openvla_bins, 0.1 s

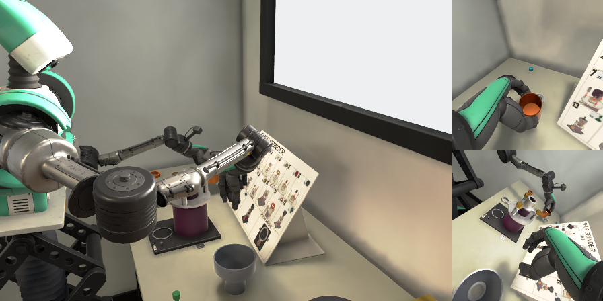R 13 134 929, 2 94 34, -37 -31 87, 30, tips 15 24 124, 24 69 125, 6 70 125, -10 40 66, -22 39 59. L -59 76 1384, 50 85 14, -32 34 -89, 48, tips 16 -15 124, 24 -77 125, 7 -78 125, -10 -43 56, -22 -41 51. Base. Camera 651, -2 -94 -35

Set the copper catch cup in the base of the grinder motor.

128 128 128 128 128 128 78 128 128 128 128 128 128 128 128 128 128 128 128 128 128 128 124 134 127 128 128 128 87 128 128 128 128 128 128 128 128 128 128 128 128 128 128 128 128 128 128
